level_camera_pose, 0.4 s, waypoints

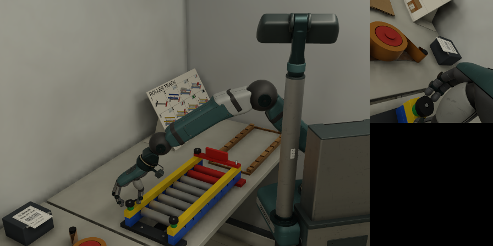R -207 850 1244, 0 100 1, -100 0 -7, 40, tips 15 19 124, 24 74 125, 6 74 125. Base. Camera 955, -1 41 91, 100 2 0
R448712561500600501400500493040t500500500i500500500m500500500 B500500500

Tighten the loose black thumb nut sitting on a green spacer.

R449713560496599515404500474039t499500500m499499500
